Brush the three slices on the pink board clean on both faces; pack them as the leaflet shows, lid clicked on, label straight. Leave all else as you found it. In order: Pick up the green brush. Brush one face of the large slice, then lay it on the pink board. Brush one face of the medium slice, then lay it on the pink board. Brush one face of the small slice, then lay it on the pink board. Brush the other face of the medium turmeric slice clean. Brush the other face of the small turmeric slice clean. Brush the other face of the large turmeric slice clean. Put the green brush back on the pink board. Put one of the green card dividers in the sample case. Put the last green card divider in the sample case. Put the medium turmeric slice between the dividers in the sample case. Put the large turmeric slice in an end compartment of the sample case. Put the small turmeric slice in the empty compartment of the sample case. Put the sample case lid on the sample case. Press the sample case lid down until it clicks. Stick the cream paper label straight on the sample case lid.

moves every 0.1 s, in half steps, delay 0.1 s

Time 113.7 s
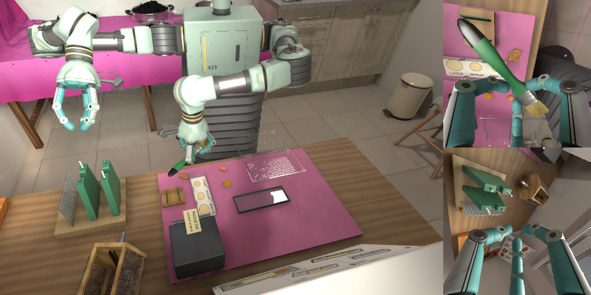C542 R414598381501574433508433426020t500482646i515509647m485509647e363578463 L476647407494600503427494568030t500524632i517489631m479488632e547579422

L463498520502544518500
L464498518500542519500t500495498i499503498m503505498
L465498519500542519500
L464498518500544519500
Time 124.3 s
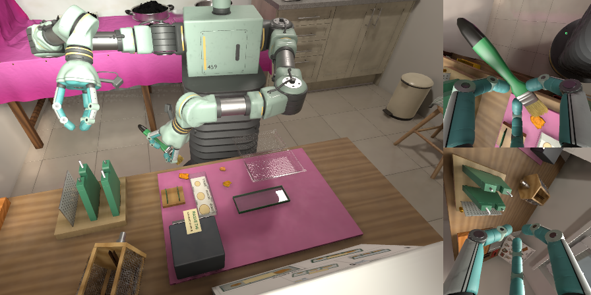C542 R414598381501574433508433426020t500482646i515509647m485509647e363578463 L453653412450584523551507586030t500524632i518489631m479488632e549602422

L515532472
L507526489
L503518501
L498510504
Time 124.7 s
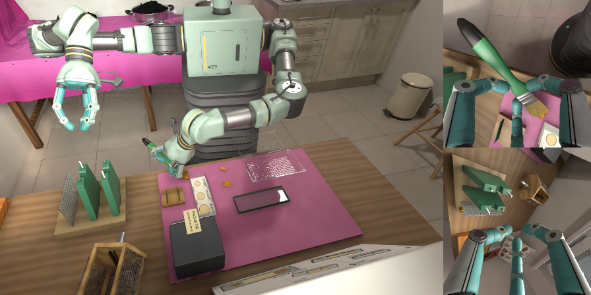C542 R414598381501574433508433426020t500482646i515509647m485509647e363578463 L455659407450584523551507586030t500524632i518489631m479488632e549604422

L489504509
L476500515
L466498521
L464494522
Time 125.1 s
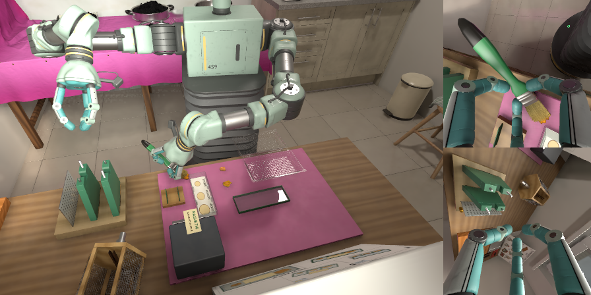C542 R414598381501574433508433426020t500482646i515509647m485509647e363578463 L453660408450584523551507586030t500524632i518489631m479488632e546605423

L474484516
L494474506
L526474489
L550486478
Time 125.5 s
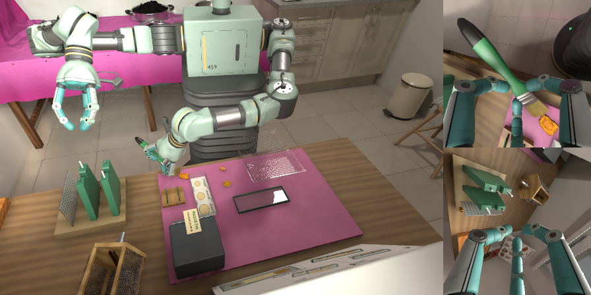C542 R414598381501574433508433426020t500482646i515509647m485509647e363578463 L449657410450584522551507586030t500524632i518489631m479488632e544603423

L548504479
L529514489
L508518502
L498512504
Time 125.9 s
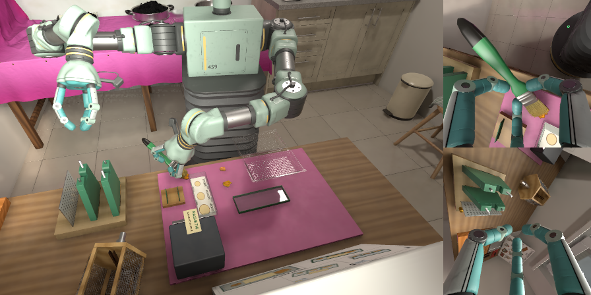C542 R414598381501574433508433426020t500482646i515509647m485509647e363578463 L456658406450584523551507586030t500524632i518489631m479488632e549604422

L486506511
L474500516
L466498521
L468494520
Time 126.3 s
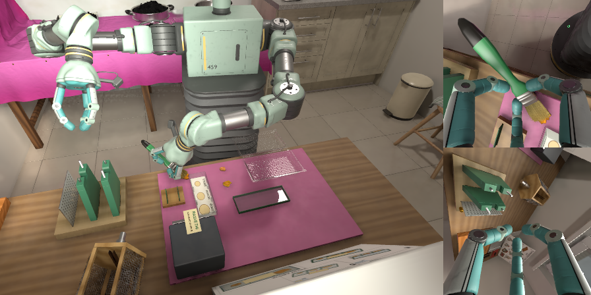C542 R414598381501574433508433426020t500482646i515509647m485509647e363578463 L452660408450584523551507586030t500524632i518489631m479488632e546605423

L477484516
L494474506
L524476490
L550486478
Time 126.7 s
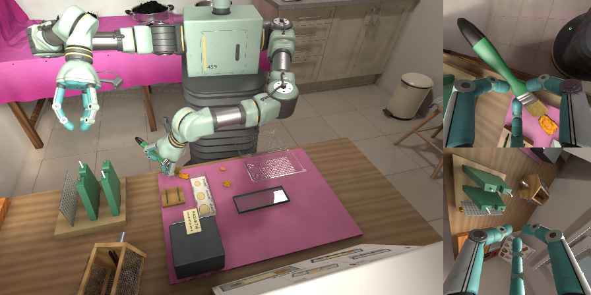C542 R414598381501574433508433426020t500482646i515509647m485509647e363578463 L449657410450584522551507586030t500524632i518489631m479488632e544603423

L548504479
L529514489
L507516500t500495498i499502499m503506498
L498512504
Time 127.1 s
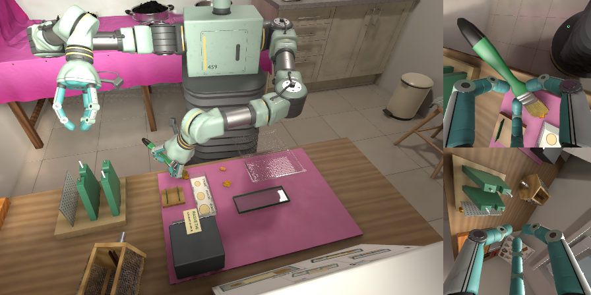C542 R414598381501574433508433426020t500482646i515509647m485509647e363578463 L456658407450584523551507586030t500524632i518489631m479488632e549604422

L486504511
L476500517
L466498521
L468496520
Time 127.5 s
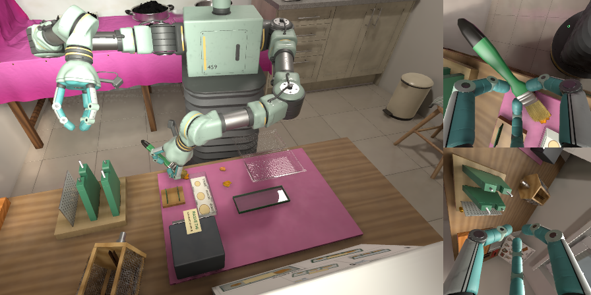C542 R414598381501574433508433426020t500482646i515509647m485509647e363578463 L452660408450584523551507586030t500524632i518489631m479488632e546605423

L476486515
L494474506
L524474490
L548486479
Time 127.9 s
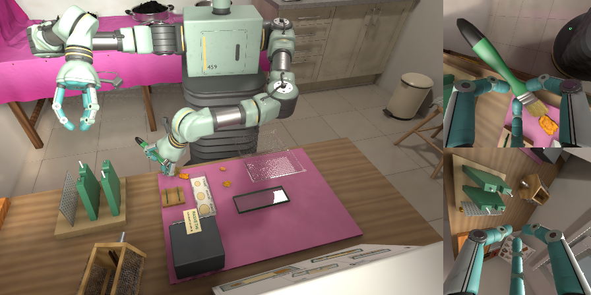C542 R414598381501574433508433426020t500482646i515509647m485509647e363578463 L449657410450584522551507586030t500524632i518489631m479488632e544603423

L548504479
L529514489
L509516499
L498512504
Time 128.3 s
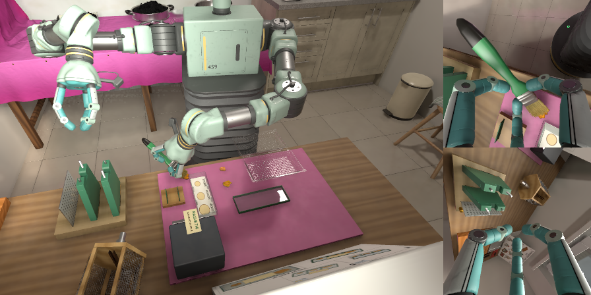C542 R414598381501574433508433426020t500482646i515509647m485509647e363578463 L456658406450584523551507586030t500524632i518489631m479488632e549604422

L486506511
L476502517
L467498523
L468494520
